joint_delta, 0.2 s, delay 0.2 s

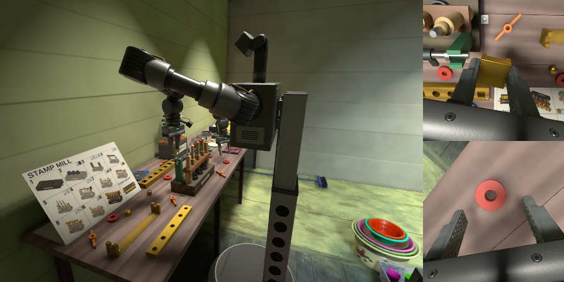R joints 88 59 -122 128 -61 -10 7, 307 -344 78, -17 11 -98, 55 84 0, 69. L joints 115 28 -112 133 -68 10 1, 400 189 263, 0 1 -100, 19 98 1, 33. Torso joints 804. Base. Camera -98 996 591, 34 -89 -29, -93 -36 1

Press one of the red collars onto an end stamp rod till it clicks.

R467491490469522482436500 L449399503414515473629488 T501
